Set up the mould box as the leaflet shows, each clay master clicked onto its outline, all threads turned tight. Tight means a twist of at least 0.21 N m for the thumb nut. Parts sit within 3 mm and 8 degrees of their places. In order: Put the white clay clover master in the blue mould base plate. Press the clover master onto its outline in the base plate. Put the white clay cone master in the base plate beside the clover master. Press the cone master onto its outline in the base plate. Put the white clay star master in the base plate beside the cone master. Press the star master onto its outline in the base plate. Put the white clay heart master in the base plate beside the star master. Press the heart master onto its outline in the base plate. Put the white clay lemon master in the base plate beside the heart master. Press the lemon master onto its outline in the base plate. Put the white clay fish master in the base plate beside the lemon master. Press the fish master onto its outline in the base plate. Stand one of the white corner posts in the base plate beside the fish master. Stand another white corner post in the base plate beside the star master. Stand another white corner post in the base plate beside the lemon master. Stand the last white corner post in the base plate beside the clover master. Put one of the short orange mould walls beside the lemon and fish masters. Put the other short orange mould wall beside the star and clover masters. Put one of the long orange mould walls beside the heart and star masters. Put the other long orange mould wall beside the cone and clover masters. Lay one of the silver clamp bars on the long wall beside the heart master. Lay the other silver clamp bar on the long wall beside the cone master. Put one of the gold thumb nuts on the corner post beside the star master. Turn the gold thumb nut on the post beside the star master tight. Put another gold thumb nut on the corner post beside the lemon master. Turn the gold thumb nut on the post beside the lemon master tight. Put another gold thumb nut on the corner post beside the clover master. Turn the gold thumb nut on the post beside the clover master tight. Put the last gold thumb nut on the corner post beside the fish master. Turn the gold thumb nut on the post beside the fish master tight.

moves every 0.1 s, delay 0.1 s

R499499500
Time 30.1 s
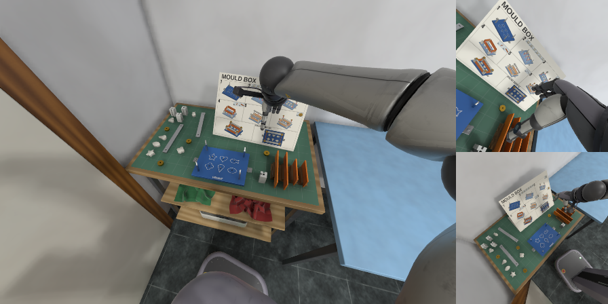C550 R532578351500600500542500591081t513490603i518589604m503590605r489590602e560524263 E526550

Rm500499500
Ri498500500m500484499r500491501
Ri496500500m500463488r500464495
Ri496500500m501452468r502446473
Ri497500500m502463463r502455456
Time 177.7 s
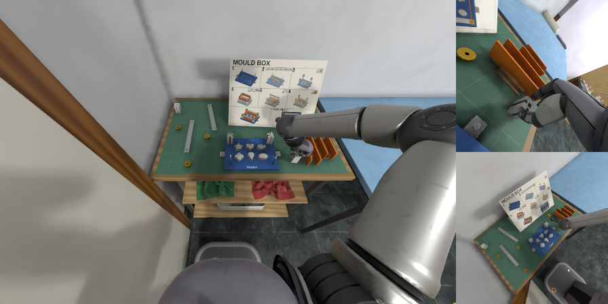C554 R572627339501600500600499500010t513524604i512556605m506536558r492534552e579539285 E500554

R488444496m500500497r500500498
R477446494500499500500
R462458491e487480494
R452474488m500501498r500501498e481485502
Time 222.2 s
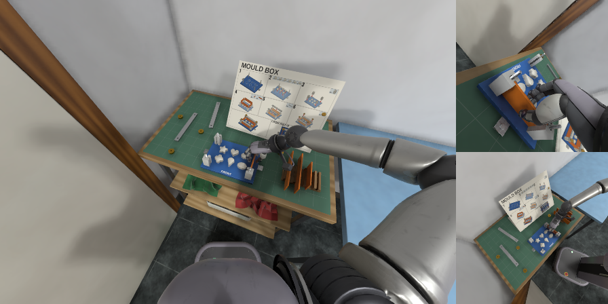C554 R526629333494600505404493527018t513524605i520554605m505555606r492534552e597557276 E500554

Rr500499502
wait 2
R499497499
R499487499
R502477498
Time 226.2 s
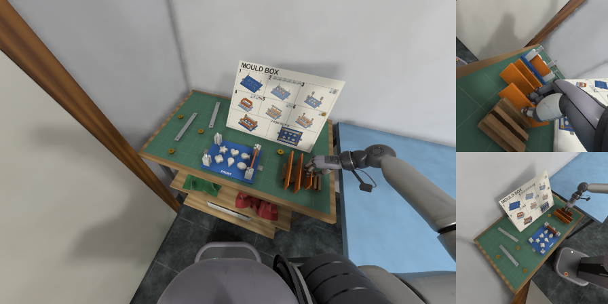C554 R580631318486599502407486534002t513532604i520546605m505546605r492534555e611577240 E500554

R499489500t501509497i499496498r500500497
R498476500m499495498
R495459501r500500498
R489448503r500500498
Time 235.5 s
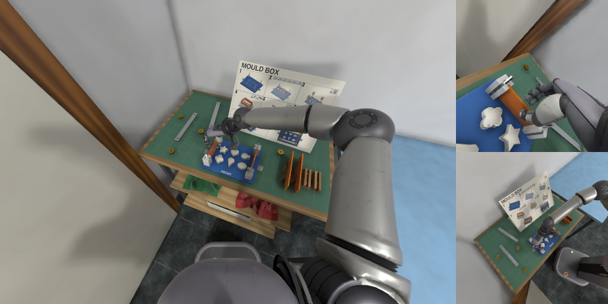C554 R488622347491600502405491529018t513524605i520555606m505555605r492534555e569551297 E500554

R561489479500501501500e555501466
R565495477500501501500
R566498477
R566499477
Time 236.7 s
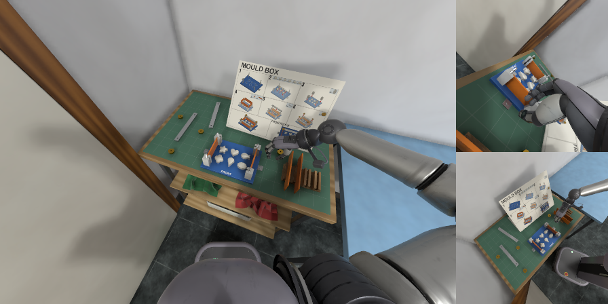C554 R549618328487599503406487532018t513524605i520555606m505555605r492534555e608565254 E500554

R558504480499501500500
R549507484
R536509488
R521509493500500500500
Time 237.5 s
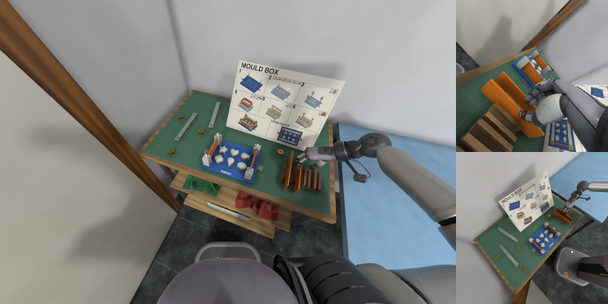C554 R571622321486599502407486533018t513524605i520555606m505555605r492534555e611574242 E500554

R499501500
hold
hold
hold
R499509500
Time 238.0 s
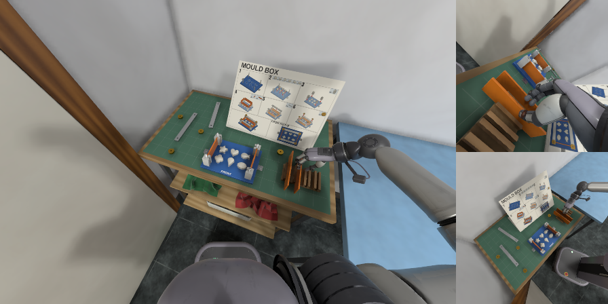C554 R571623321486599502407486533018t513524605i520555606m505555605r492534555e610574243 E500554

R498517500t500505500i500495500m500495500
R498522501i500494500
R498520501t500506500i500494500m500495500
R499514500t500505500i500494500m500494500
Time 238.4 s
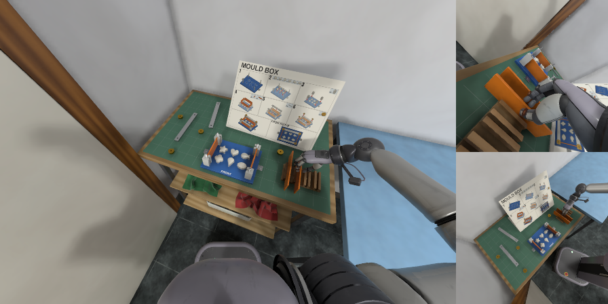C554 R571628321486599502407486533010t513528605i520550606m505551606r492534555e610573243 E500554

R499508500t500505500i500494500m500495500
Rt500505500i500494500m500494500
Rt500501499i500497499
Rt500505498i499496498m500498498
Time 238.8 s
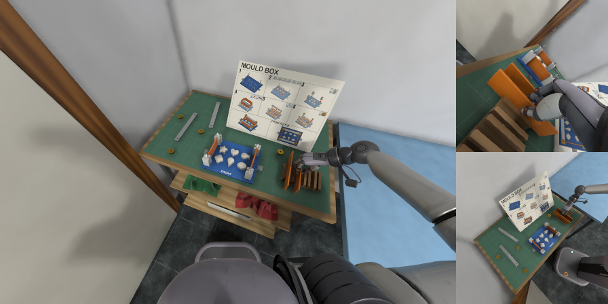C554 R571631321486599502407486533002t513531605i520546607m505546606r492534555e610573244 E500554

Rt501510496i498495497m500497497r500500497
Rt501512496i499497498m500498498
Ri500498498
R499498500t501510497i500498498r500500498
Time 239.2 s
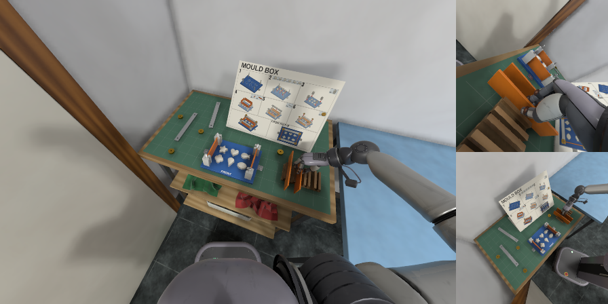C554 R571631321486599502407486533001t512531605i520544606m505545605r492534553e610573244 E500554

R499488500
R498474500500501500500i499497498r500500498
R494456502500503500500
R489444505500507500500i499498498m500499499r500500498
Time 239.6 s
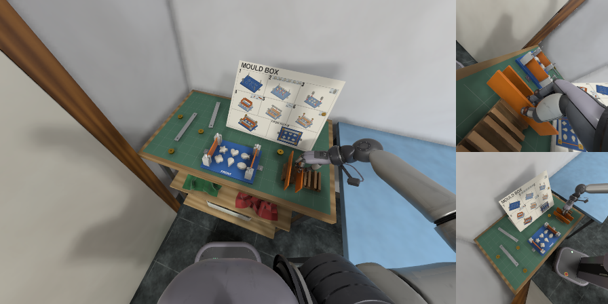C554 R570625321486599502407486534001t512531605i520543606m505545605r492534551e610574243 E500554

R480447510500514500500
R473458515500520499500t503510497i500499499m500497499r500500498
R467472518499524499500
R465483519499525499500
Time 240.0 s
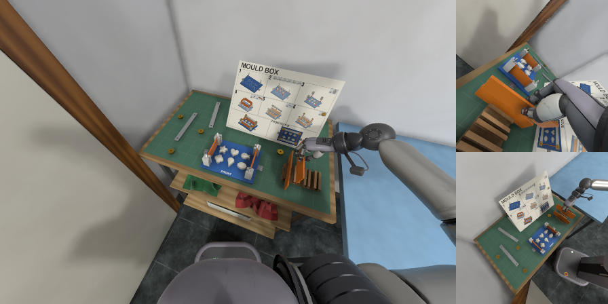C554 R563610325488599504415488550001t512531605i520543606m505546605r492534549e610572243 E500554

R464491519500526500500i500499499r500501499
R464496519500526500500
R463498519500526500500
R463499519500526500500
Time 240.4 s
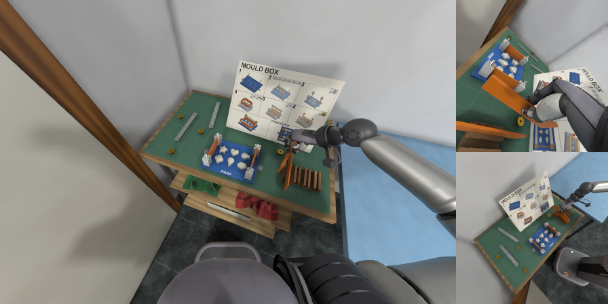C554 R553609331491599506432489572001t512531605i520543606m505546605r492535548e610567248 E500554

R463499519500526500500i499499499r500501499e491476530
R463499519500526500500e487475535
R463499520500526501500
R463499520500527501500
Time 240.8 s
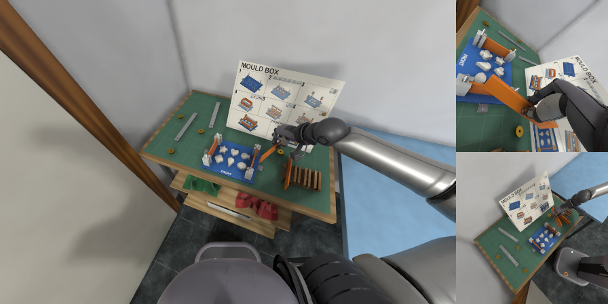C554 R543608336493599508451490587001t512531605i519543606m505546605r492536547e607561256 E500554

R463498520500527501500
R463499519500527500500
R463499520500527500500t504511497i500499499
R463499520500527500500
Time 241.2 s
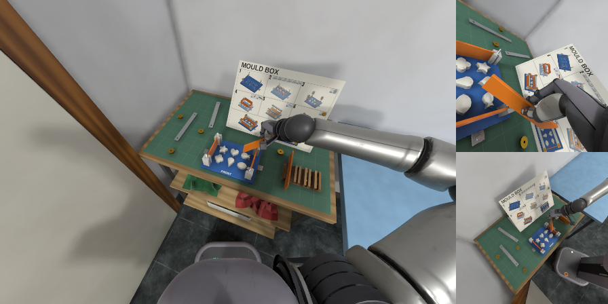C554 R531608343496600509481491598001t512531605i519543606m505546605r492536547e596550273 E500554

R465499520500526500500
R465499518500525501500e455488540
R468500517500523501500
R469500515499522501500
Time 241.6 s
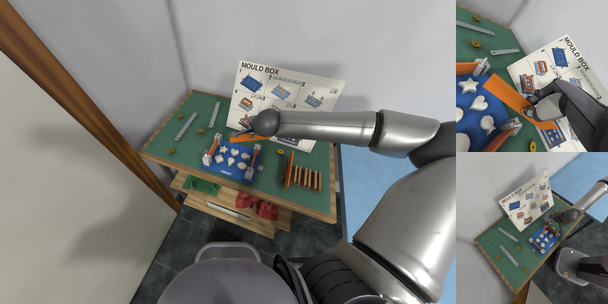C554 R520608349499600509509491599001t512531605i520543606m505546605r492536547e582545286 E500554

R472501514500520500500
R475502512500517500500
R481503509500513500500
R487503506500509500500
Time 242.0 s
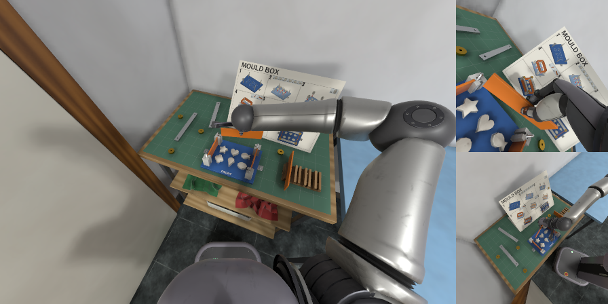C554 R512609354500600508528492596001t512531605i520543606m505546605r492536547e570544293 E500554

R492502503
R495502501500503500500
R497501500
R498500500500501500500
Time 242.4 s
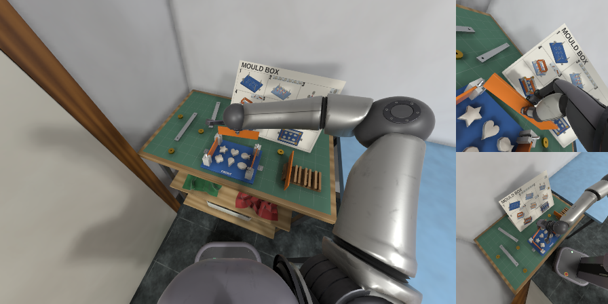C554 R510610355500600508532492594001t513531605i520543606m505546605r492536547e567544295 E500554

R499500500500501500500
hold
hold
hold
R499500500498504500500
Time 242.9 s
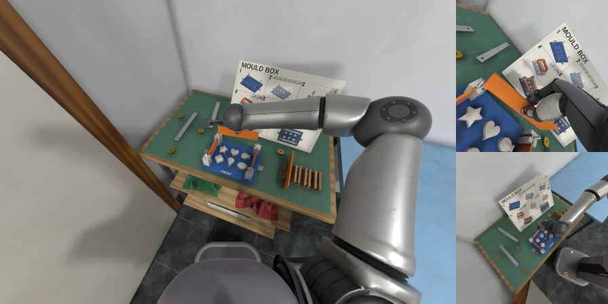C554 R510610355500600508533492594001t513531605i520543606m505546605r492536547e566544295 E500554

R499502500496508500500
R500505501495512501500
R500509501495512501500
R500511500496509501500e493509507
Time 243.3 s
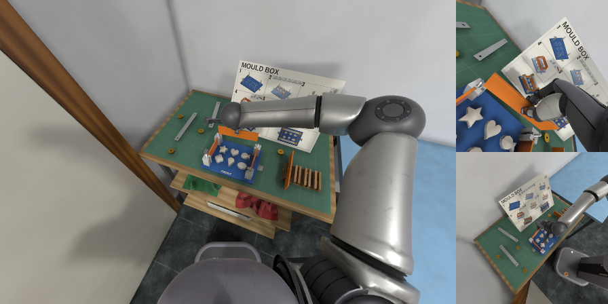C554 R511611355500600504541496591001t513531605i520544606m505546605r492536547e564544297 E500554

R499511500
R499509499
R499507499
hold
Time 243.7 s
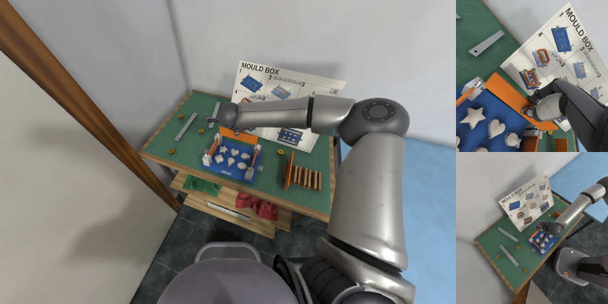C554 R510615355500600501547499589001t513531605i520544606m505546605r492536547e563547298 E500554

R500502499
R500501499
hold
hold
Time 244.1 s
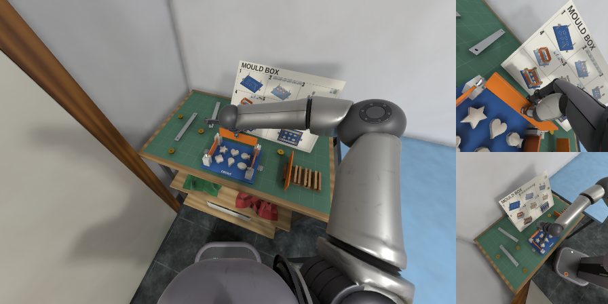C554 R511616355500600501547499589001t513531605i520544606m505546605r492536547e563547298 E500554

hold
R499499499501499500500
R499499499501498500500
R499498499502497500500
hold
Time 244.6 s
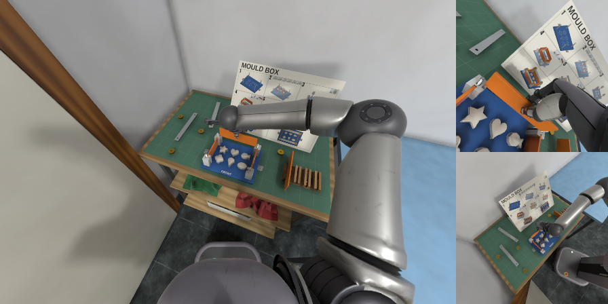C554 R511616355500600502545498589001t513531605i520544606m505546605r492536547e563547298 E500554

hold
hold
hold
hold
hold
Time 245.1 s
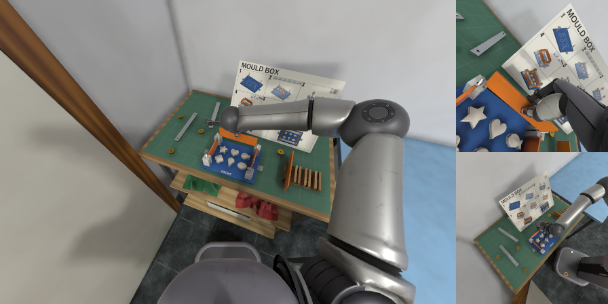C554 R511616355499600503544497590001t513531605i520544606m505546605r492536547e563547298 E500554

R499500498500498500500
R499500498501497500500
R499501498
R499502499
R499504499500499500500
